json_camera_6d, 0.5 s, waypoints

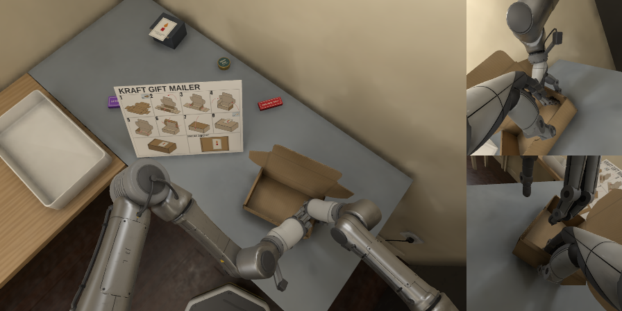R 279 223 970, 14 40 90, -89 -36 29, 8, tips 17 40 133, 24 64 134, 7 64 134, -11 64 130. L 190 241 875, 19 18 96, -75 66 3, 69, tips 12 -8 134, 25 -94 135, 6 -93 136, -12 -94 131. Base. Camera 1026, -2 -35 -93
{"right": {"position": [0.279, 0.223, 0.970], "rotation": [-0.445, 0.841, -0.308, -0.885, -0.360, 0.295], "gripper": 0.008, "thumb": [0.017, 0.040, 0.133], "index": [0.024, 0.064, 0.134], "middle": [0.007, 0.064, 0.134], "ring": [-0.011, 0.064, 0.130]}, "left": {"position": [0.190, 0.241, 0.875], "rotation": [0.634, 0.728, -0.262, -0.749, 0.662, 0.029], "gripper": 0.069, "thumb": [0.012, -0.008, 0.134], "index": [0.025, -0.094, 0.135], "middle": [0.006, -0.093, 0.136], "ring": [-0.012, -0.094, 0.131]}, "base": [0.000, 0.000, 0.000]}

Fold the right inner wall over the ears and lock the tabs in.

{"right": {"position": [0.279, 0.225, 0.973], "rotation": [-0.446, 0.840, -0.310, -0.884, -0.360, 0.297], "gripper": 0.000, "thumb": [0.007, 0.065, 0.122], "index": [0.023, 0.050, 0.129], "middle": [0.007, 0.057, 0.131], "ring": [-0.011, 0.063, 0.130]}, "left": {"position": [0.219, 0.268, 0.891], "rotation": [0.688, 0.674, -0.268, -0.696, 0.717, 0.017], "gripper": 0.069, "thumb": [0.012, -0.008, 0.133], "index": [0.025, -0.094, 0.135], "middle": [0.006, -0.093, 0.136], "ring": [-0.012, -0.093, 0.131]}, "base": [0.000, 0.000, 0.000]}
